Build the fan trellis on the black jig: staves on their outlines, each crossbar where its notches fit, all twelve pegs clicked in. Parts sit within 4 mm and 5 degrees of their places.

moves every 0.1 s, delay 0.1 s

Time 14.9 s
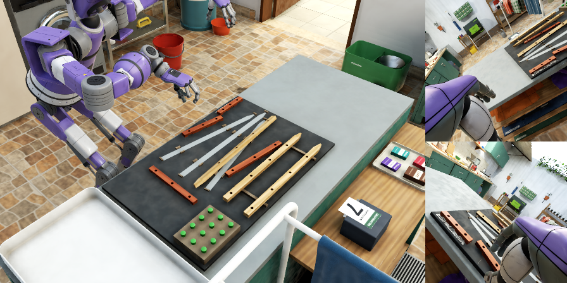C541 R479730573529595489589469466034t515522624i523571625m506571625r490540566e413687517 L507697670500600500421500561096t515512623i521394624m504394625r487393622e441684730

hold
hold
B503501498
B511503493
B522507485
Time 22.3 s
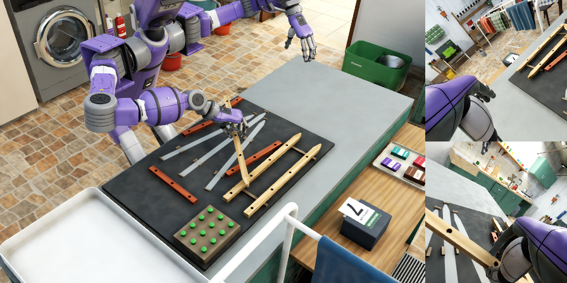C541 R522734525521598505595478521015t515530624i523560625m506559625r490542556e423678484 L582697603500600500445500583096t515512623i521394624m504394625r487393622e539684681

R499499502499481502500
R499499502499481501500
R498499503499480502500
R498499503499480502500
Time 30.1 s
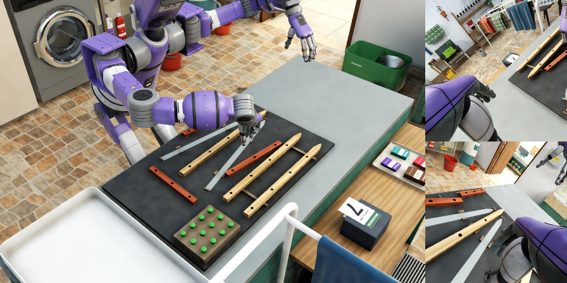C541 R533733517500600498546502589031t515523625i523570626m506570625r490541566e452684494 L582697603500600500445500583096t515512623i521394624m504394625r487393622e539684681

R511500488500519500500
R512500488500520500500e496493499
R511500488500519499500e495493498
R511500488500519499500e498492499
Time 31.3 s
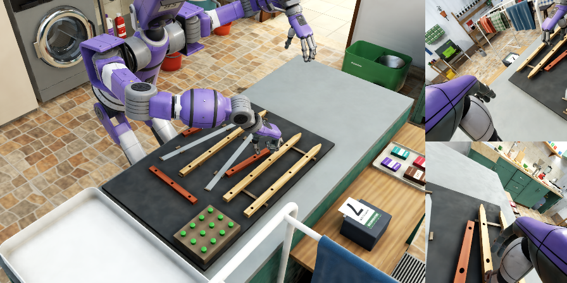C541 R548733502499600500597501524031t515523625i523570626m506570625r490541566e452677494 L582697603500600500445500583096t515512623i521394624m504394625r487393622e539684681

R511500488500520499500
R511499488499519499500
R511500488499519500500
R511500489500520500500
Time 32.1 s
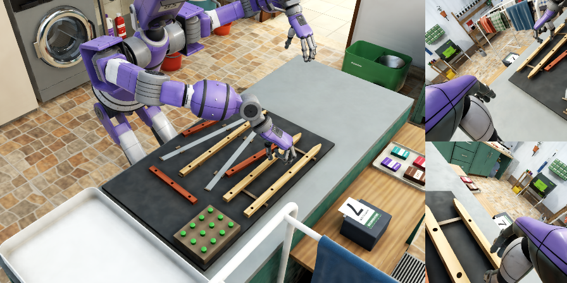C541 R557733492500600501594500467031t515524625i523570626m506570625r490541566e461671503 L582697603500600500445500583096t515512623i521394624m504394625r487393622e539684681

R512501488499519500500
R510503489499518500500
R509505491499517500500e514511512
R507507494500512499500e512514507
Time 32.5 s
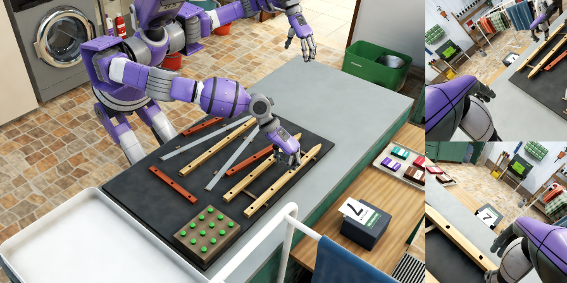C541 R562734487500600500582500442031t515524625i523570626m506570625r490541566e468673508 L582697603500600500445500583096t515512623i521394624m504394625r487393622e539684681

R505509495500508500500e509512506
R503510497499504500500
R502509498
R501507499
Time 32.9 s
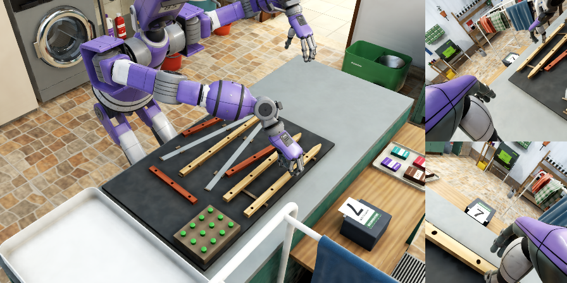C541 R564737486500600500575500434031t515524625i523570626m506570625r490541566e471677510 L582697603500600500445500583096t515512623i521394624m504394625r487393622e539685680

hold
hold
hold
R500504500
R500510500
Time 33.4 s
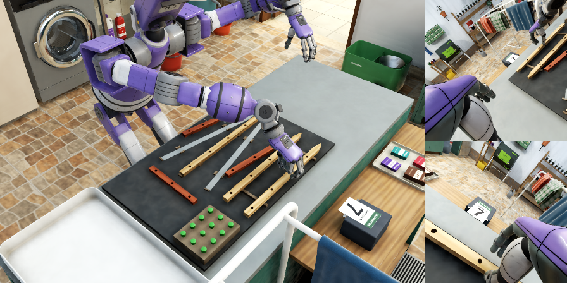C541 R564739485500600500575499434031t515524625i523570626m506570625r490541566e471678510 L582697603500600500445500583096t515512623i521394624m504394625r487393622e539685680

R500512500
R500511500
R500509500
R500507500
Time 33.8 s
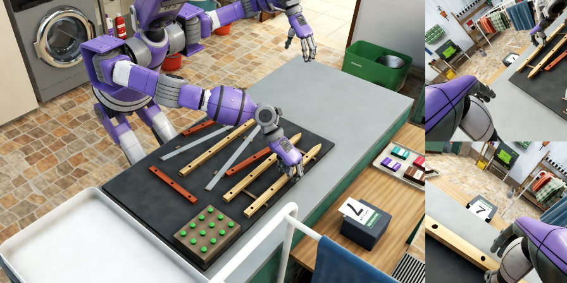C541 R564743485500600500575500434031t515524625i523570626m506570625r490541566e472681510 L582697603500600500445500583096t515512623i521394624m504394625r487393622e539685680

R500503500
hold
hold
Rt500504500i500496500m500497500
Rt500506500i500493500m500495500
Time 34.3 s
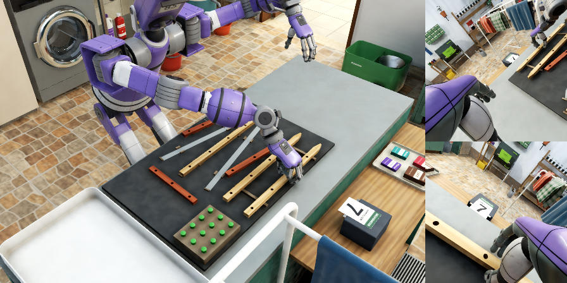C541 R564745485500600500575500434031t515524625i523570626m506570625r490541566e472681510 L582697603500600500445500583096t515512623i521394624m504394625r487393622e539685680

Rt500506500m500495500
Rt500506500i500493500m500495500
Rt500505500i500493500m500495500
Rt500501500i500495500m500495500
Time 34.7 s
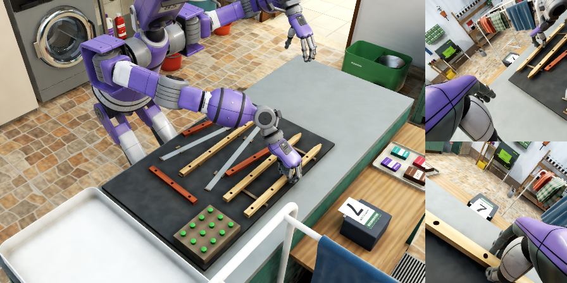C541 R564744485500600500575500434018t515530625i524563626m506564625r490541566e472681510 L582697603500600500445500583096t515512623i521394624m504394625r487393622e539685680

Ri500498499m500495500
R500501500t500510497i499493498m500497499
Rt501519494i499491497m500496497r500500497
Rt502525491i498488496m500493496
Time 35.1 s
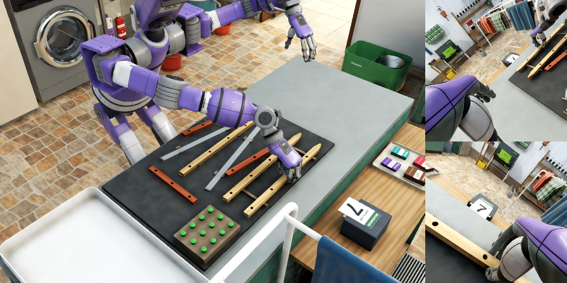C541 R564744485500600500575500434016t515530625i524560626m506561626r490541566e472681510 L582697603500600500445500583096t515512623i521394624m504394625r487393622e539685680

R500499500r500500497
R500492500t502522492i498487495m499492496r500500497
R499483500t502522493m499491496
R496475503500499500500r500500497
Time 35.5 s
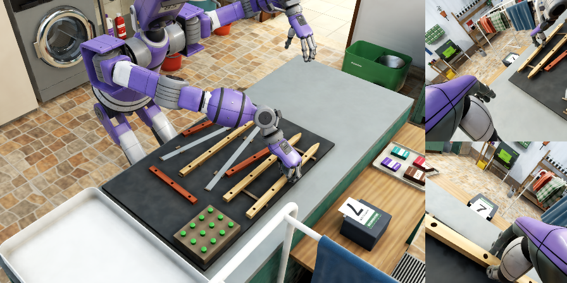C541 R564742485500600500575500434014t515532624i524560626m506562625r490541561e471679510 L582697603500600500445500583096t515512623i521394624m504394625r487393622e539685680

R491474508501498500500
R482480518501497500500t504522492i497488496r500501497e479471487
R472490528500496501500e473475482
R465497534500496501500e468483479
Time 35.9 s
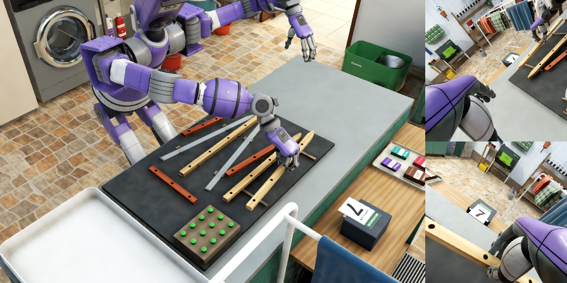C541 R558733491501600500577499437014t514531625i524560626m506562625r490541558e463669504 L582697603500600500445500583096t515512623i521394624m504394625r487393622e539684681

R463500536501495500500r500501498e470485482
R464499535501495500500
R467500533501496501500
R470500530500497501500
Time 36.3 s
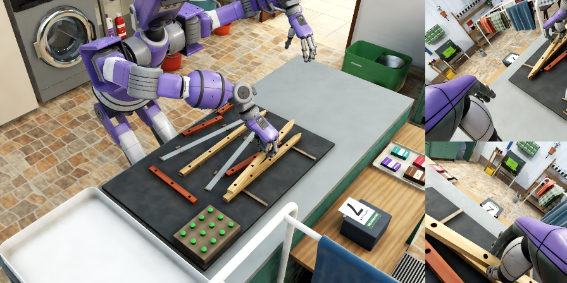C541 R543733505501600500581499442014t515532624i524561626m506562625r490542556e451663498 L582697603500600500445500583096t515512623i521394624m504394625r487393622e539684681

R472501528500497501500e485489496
R475502525501497501500e487490497
R477503523501497501500
R482509518
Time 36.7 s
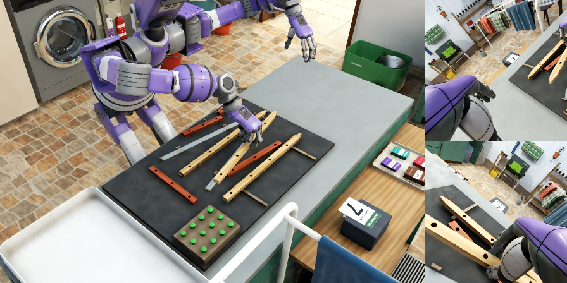C541 R531733516501600500584499446014t515532624i524561626m506562625r490542556e446660496 L582697603500600500445500583096t515512623i521394624m504394625r487393622e539684681

R487514513500498500500
R492518507500498501500
R497517503
R500515501
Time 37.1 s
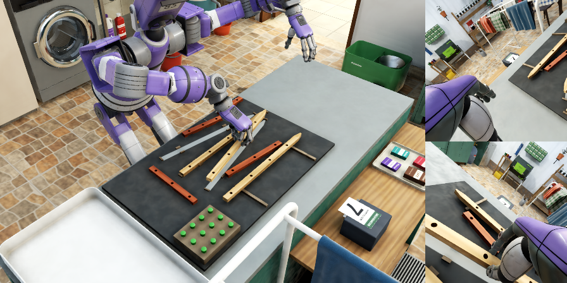C541 R526739521500600500585500448014t515532624i524561626m506562625r490542556e446663495 L582697603500600500445500583096t515512623i521394624m504394625r487393622e539684681

R500511501
R500507500
R500502500
hold
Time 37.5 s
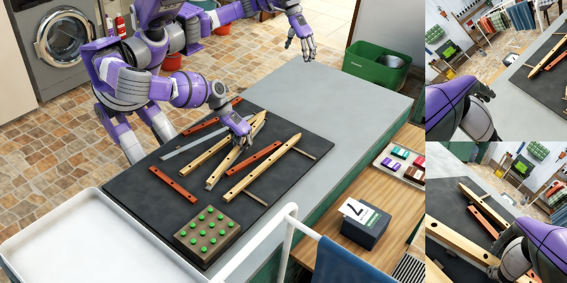C541 R526743521500600500585500448014t515532624i524561626m506562625r490542556e447665495 L582697603500600500445500583096t515512623i521394624m504394625r487393622e539684681

Rt505521493i498486495r500501500
R500500500
R499503500500501498500
R499505500500501497500e499502499
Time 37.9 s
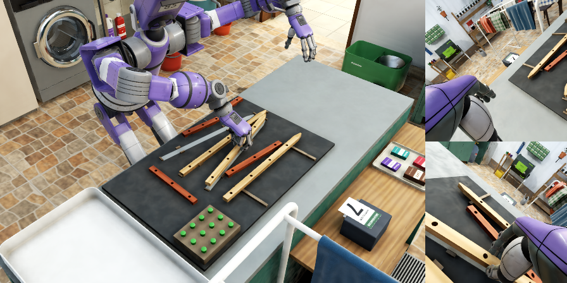C541 R526743521501600500585499448014t516531625i525560626m506561625r490543556e447665495 L582697603500600500445500583096t515512623i521394624m504394625r487393622e539684681

R499506500500501498500e501502500
R500506500
R500505500
R500505500
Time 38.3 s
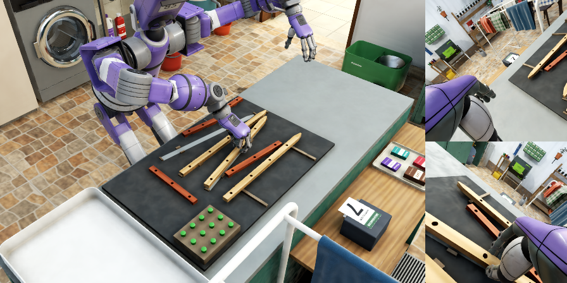C541 R526746521503600500585498447014t516531625i525560626m506561625r490543556e447666494 L582697603500600500445500583096t515512623i521394624m504394625r487393622e539684680

R500504500
R500505500
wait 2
R500503500
R500501500
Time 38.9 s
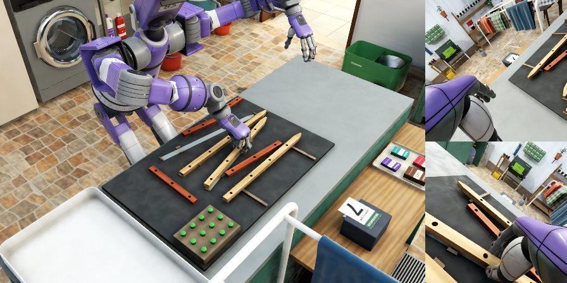C541 R526746521503600500585498447014t516531625i525560626m506561625r490543556e447667494 L582697603500600500445500583096t515512623i521394624m504394625r487393622e539684681

R500499500
R500497501
R500497501
R500498500
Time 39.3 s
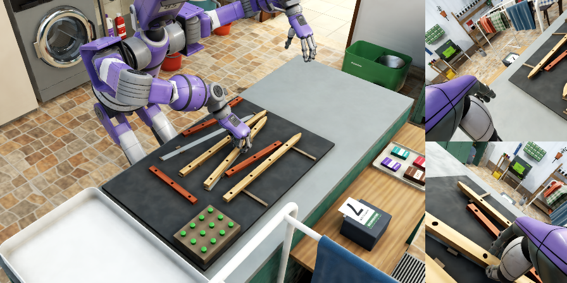C541 R526745521503600500585498447014t516531625i525560626m506561625r490543556e447666494 L582697603500600500445500583096t515512623i521394624m504394625r487393622e539684681

hold
hold
R500501499500499500500
R499502499500497500500t502522492
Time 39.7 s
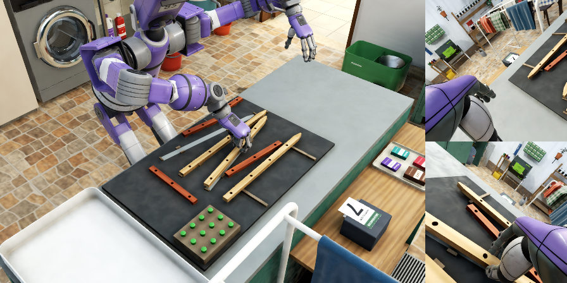C541 R526745521503600500585498447014t516531625i525560626m506561625r490543556e447666494 L582697603500600500445500583096t515512623i521394624m504394625r487393622e539684681

R499504499
R500504499
R501504500
R500503500
